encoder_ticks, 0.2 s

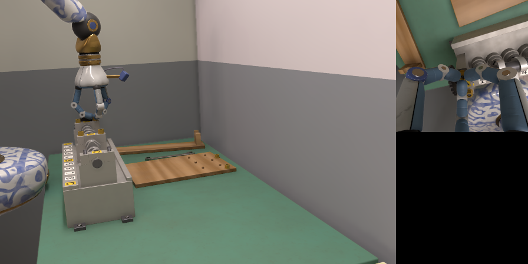R joints -13 6 11 127 -1 47 161, 365 132 152, 0 0 -100, -72 -69 0, 8, tips 0 -11 132, 10 6 132, -11 6 133. Torso joints 458. Base. Camera 306 -1027 353, 29 93 -22, 95 -30 -4
1904,2118,2175,3492,2033,2584,3879,8,0,-11,132,10,6,132,-11,6,133,458,0,0,2048

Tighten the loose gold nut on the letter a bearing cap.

1910,2118,2182,3493,2031,2584,3795,12,0,-14,132,12,7,132,-13,7,133,458,0,0,2048
